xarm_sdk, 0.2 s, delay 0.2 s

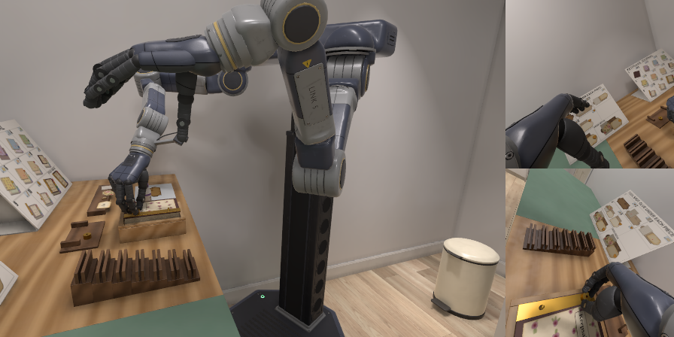R 502 -118 83, 0 1 -100, 89 45 1, 9, tips 14 33 125, 24 58 125, 6 57 126, -10 43 56, -22 42 51. L 599 177 338, 20 -45 -87, -73 52 -44, 96, tips 15 12 123, 21 -106 124, 4 -106 125, -13 -107 122, -28 -104 102. Base. Camera 781 568 371, -69 -67 -25, -70 71 2
right.set_servo_cartesian([502.2, -117.8, 83.0, 179.7, -0.2, 117.1])
right.set_gripper_position(81)
right.move_thumb(14.3, 33.5, 124.5)
right.move_index(23.9, 57.9, 125.2)
right.move_middle(6.3, 57.3, 125.7)
right.move_ring(-10.0, 43.1, 55.8)
right.move_little(-21.9, 42.1, 50.6)
left.set_servo_cartesian([599.2, 176.9, 337.6, -153.1, -13.1, -131.7])
left.set_gripper_position(850)
left.move_thumb(15.0, 12.0, 123.1)
left.move_index(21.1, -105.6, 124.2)
left.move_middle(4.0, -106.2, 125.3)
left.move_ring(-12.6, -106.9, 121.5)
left.move_little(-28.1, -104.4, 102.2)
base.move(0.0, 0.0, 0.0)

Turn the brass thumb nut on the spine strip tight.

right.set_servo_cartesian([502.3, -117.8, 83.3, 179.9, -0.5, 72.9])
right.set_gripper_position(0)
right.move_thumb(16.3, 50.3, 118.5)
right.move_index(22.0, 49.6, 122.0)
right.move_middle(5.5, 47.4, 120.7)
right.move_ring(-10.1, 43.4, 55.8)
right.move_little(-21.2, 41.3, 51.3)
left.set_servo_cartesian([599.1, 177.1, 337.9, -153.1, -13.1, -131.7])
base.move(-0.1, 0.1, 0.0)
